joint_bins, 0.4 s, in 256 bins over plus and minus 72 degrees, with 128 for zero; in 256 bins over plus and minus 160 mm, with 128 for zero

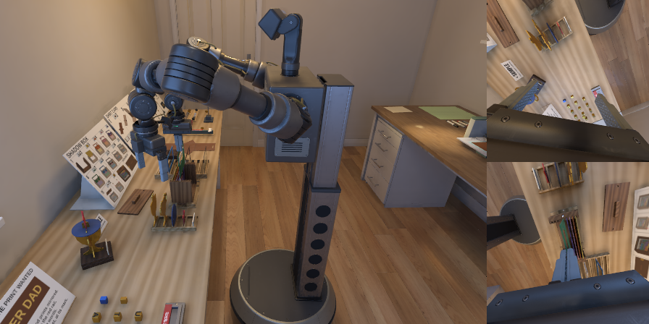R joints 111 3 -110 99 -69 18 -88, 485 -25 252, 0 0 -100, 100 6 0, 1. L joints 130 41 -124 112 -74 25 -153, 484 321 339, 0 0 -100, -77 63 0, 110. Torso joints 755. Base. Camera 187 1109 793, 2 -88 -47, -100 -3 1

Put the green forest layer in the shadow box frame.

126 128 127 128 129 125 128 0 128 128 128 128 128 128 128 255 128 128 128 128
